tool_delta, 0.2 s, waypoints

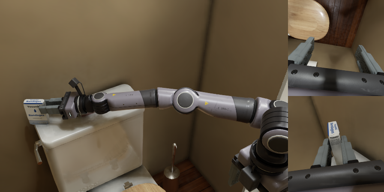R -352 755 814, -99 15 7, 8 1 100, 26. L 227 589 353, 0 100 0, 49 0 -87, 94. Camera 835, 0 65 76, 100 0 0

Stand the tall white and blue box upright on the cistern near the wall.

R502501499500500500497
